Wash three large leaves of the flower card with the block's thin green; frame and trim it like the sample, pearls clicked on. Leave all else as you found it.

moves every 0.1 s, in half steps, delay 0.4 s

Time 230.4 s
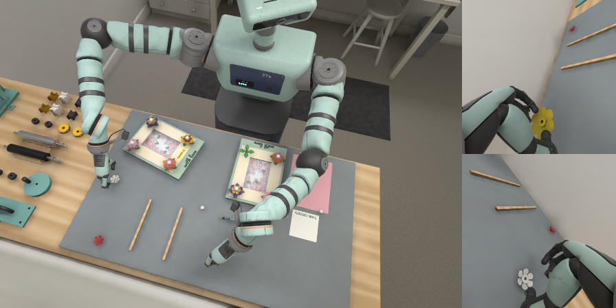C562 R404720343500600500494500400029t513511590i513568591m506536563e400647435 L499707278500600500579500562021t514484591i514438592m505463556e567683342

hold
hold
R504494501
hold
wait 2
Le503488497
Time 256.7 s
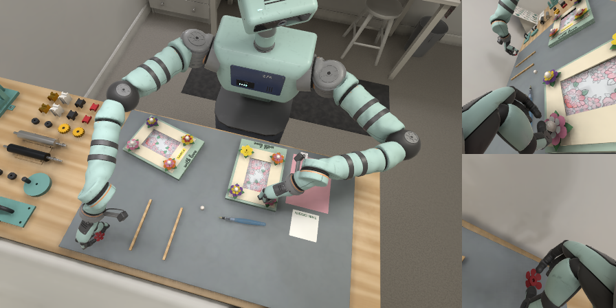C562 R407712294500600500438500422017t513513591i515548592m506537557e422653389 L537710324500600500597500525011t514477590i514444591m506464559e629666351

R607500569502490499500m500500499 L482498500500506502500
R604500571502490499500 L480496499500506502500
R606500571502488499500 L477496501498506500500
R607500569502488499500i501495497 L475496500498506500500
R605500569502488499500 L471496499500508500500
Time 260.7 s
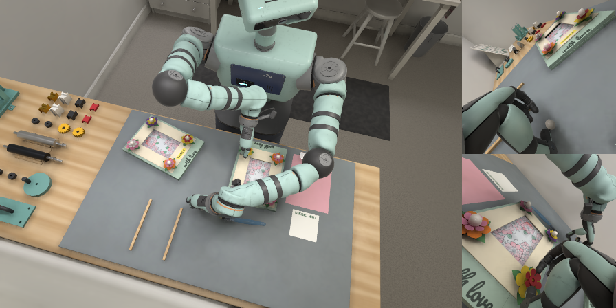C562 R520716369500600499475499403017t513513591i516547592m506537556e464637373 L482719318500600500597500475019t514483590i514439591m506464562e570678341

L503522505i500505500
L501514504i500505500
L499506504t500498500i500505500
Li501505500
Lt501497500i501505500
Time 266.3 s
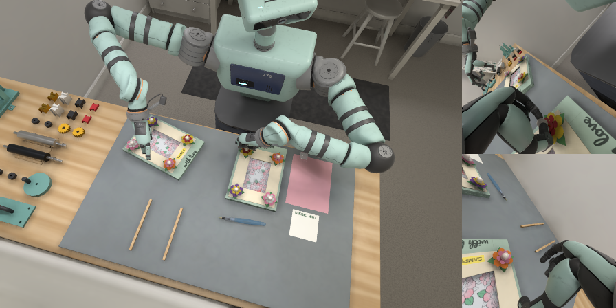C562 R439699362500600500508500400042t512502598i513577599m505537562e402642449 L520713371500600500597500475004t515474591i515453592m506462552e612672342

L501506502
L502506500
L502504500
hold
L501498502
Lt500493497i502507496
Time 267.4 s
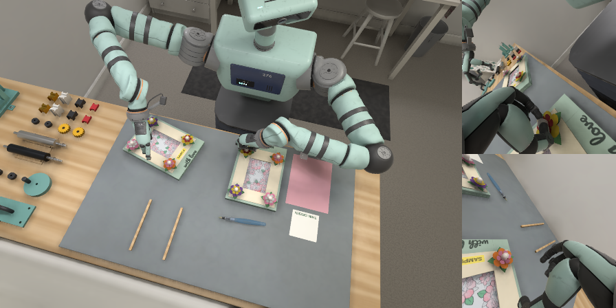C562 R439700362500600500508500400042t512502598i513577599m505537562e402642449 L520715371500600500597500475004t515474590i516453592m506462552e612673343

Lt500503500i499497500
L502494500t500503500i499497500
L502486500t500503500i499494500m500501502
L501484502t499500500m500501506
L501486502t500498500m500502506
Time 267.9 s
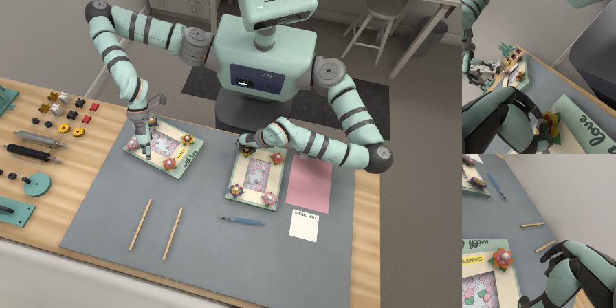C562 R439700362500600500508500400042t512502598i513577599m505537562e402642449 L520716371500600500597500475006t515476590i515452592m506462552e612674343

L501490502m500501506
Lm500500504
Lt500499500m499500503
hold
L502498500t500498500i501503500m500500501
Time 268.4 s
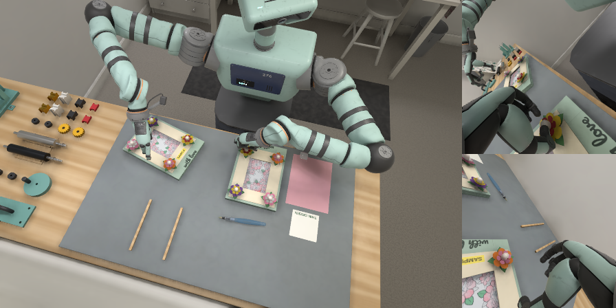C562 R439699362500600500508500400042t512502598i513577599m505537562e402642449 L520713371500600500597500475010t515477591i514446592m506464558e612672342

L504498499t500496500i501506500
L507500498t500496500
Li501506500
Lt500498500i501506500
L502498500i501506499
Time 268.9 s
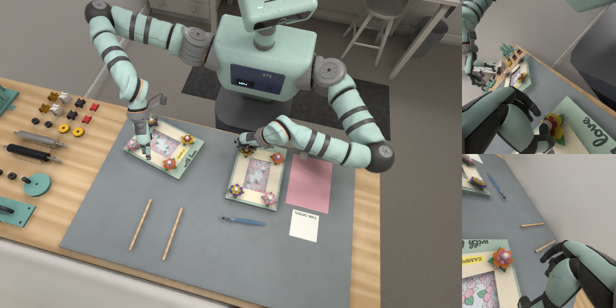C562 R439700362500600500508500400042t512502598i513577599m505537562e402642449 L520713371500600500597500475006t515474591i515448592m505464562e612672342

Lt499497500
L501500502t500496500
L501504502t500496500
L501506502t500495500
L502510500
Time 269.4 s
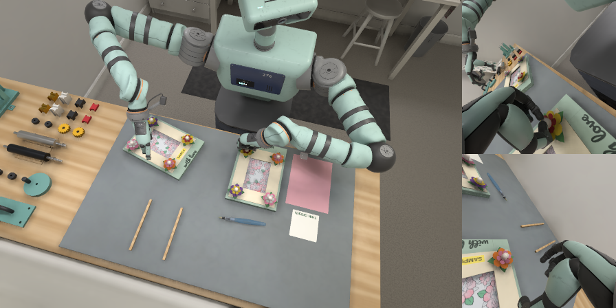C562 R439699362500600500508500400042t512502598i513577599m505537562e402642449 L521713370500600500597500475000t515471591i516457592m505464562e613672343

L502514500
L502518500t501496500
hold
Lt501497501
hold
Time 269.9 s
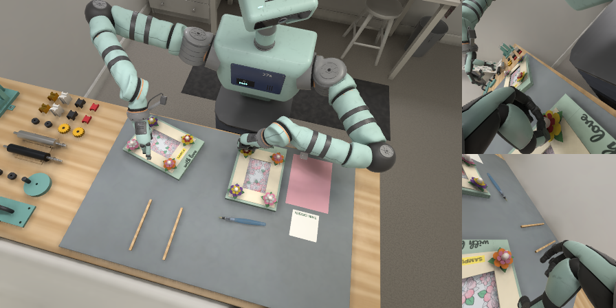C562 R439699362500600500508500400042t512502598i513577599m505537562e402642449 L521714370500600500597500475000t514467590i517458590m505464562e613672343

hold
L498522501t501502501i499498502
L498530501t502495498i500504499m500500499
R500498500 L500530500t502489495i501508496m500500497
L500496500500500500500t503484493i502511495
L500496500m500500497
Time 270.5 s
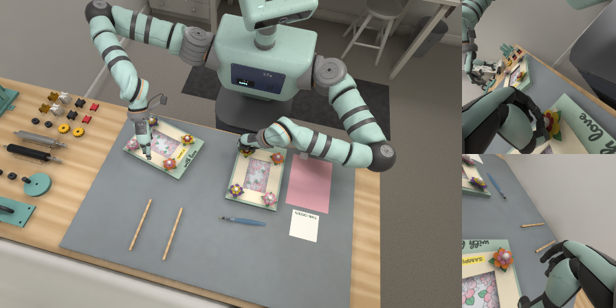C562 R439699362500600500508500400042t512502598i513577599m505537562e402642449 L521715370499600500597501475000t514468589i517458589m505464562e613673343

Li502512493m500500497
Lt503486492
Lm500500497
Lt504485492
L501508502i503513491m500500498
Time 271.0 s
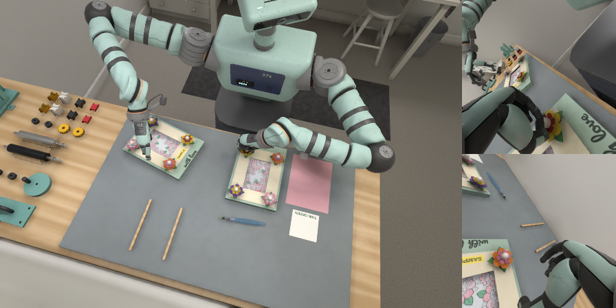C562 R439700361500600500508500400042t512502598i513577599m505537562e402642449 L521714370499600500597501475000t514466588i517458589m506463558e613673343

L501512502m500500498
L501516502
L502520500m500499498
L502524500i503513492
L502526500
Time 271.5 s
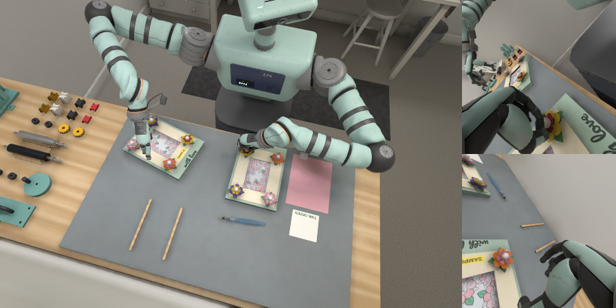C562 R439699362500600500508500400042t512502598i513577599m505537562e402642449 L521714370499600500597501475000t514466588i516458589m506463554e613673343

hold
L504526501t501500503i500500503m500501510
hold
hold
L504508501t501506504i498489504
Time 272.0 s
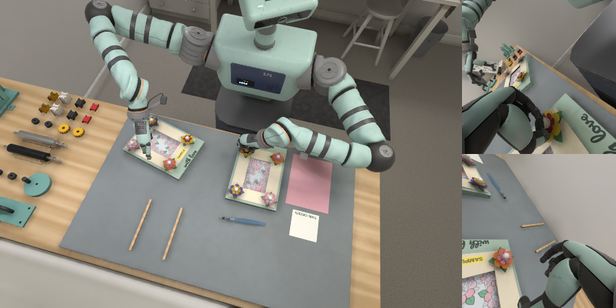C562 R439699362500600500508500400042t512502598i513577599m505537562e402642449 L520715370499600500597501475000t514467587i517458588m506462553e613673343

L504488501t501513505i497480505
L506464499t500518504i497481503
L512440495500496500500t499520501i497480500
L537426476500488500500t498517504i498483505
L564424456500482500500t499514507i499486508
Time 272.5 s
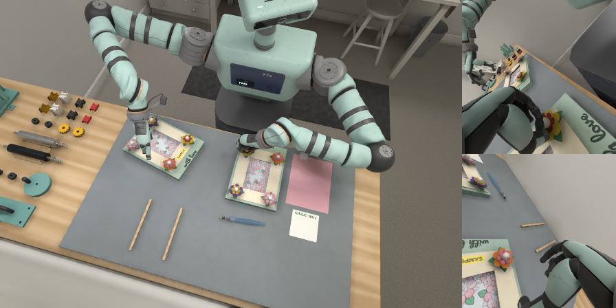C562 R439700362500600500508500400042t512502598i513577599m505537562e402642449 L521714370499600500597501475002t514471590i516450591m506463562e613672343

L585442438500476500500
L599466425500472500500
L604484420500470500500
L604494420500468498500
L604496420500468498500
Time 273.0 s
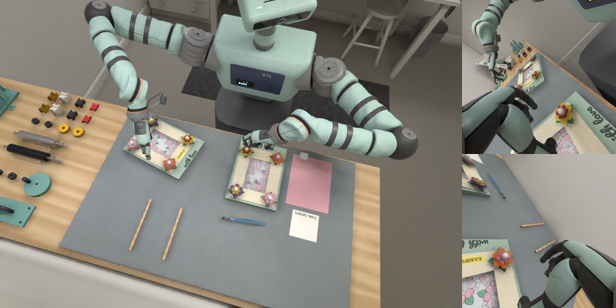C562 R439699362500600500508500400042t512502598i513577599m505537562e402642449 L533697361499600500599501488040t513496597i513424599m506463562e629658351

L604498420500468498500
L601500424500470498500
L593500430499472498500
L573498444499478498500
L550498463499486498500
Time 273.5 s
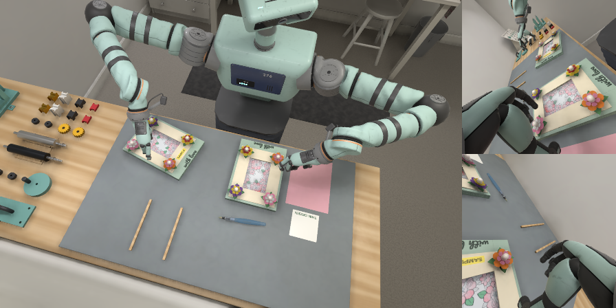C562 R439699362500600500508500400042t512502598i513577599m505537562e402642449 L561695338499600501598501518041t513498598i513424600m506463562e650650374

L525500481499492498500
L507498496
hold
L501498502500500500500
hold
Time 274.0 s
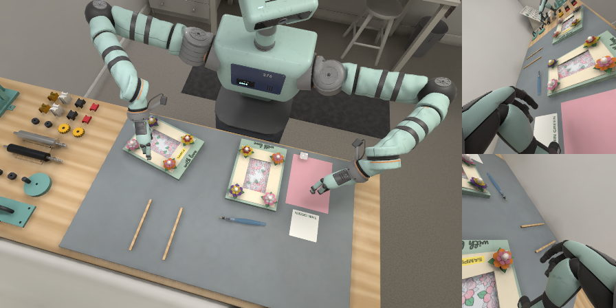C562 R439699362500600500508500400042t512502598i513577599m505537562e402642449 L578695325500600500594500535041t513498598i513424600m506463562e653647382

L500498502
R500498502
hold
hold
hold
hold
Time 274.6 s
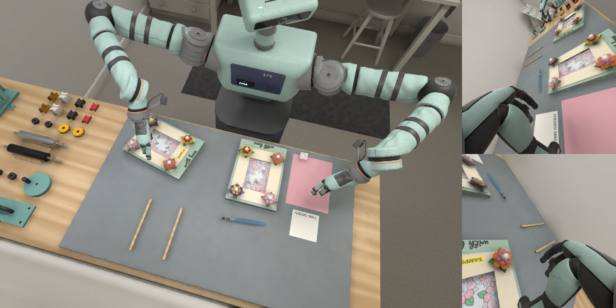C562 R439699362500600500508500400042t512502598i513577599m505537562e402642449 L578695325500600500594500535041t513498598i513424600m506463562e653647382

hold
hold
hold
hold
hold
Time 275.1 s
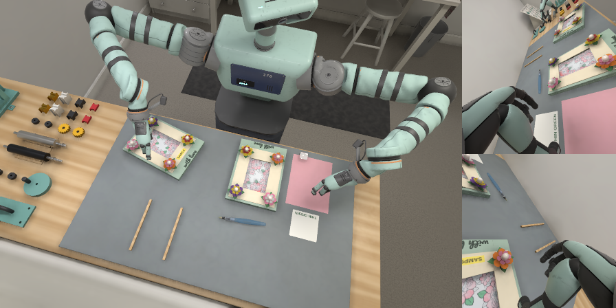C562 R439699362500600500508500400042t512502598i513577599m505537562e402642449 L578695325500600500594500535041t513498598i513424600m506463562e653647382

done
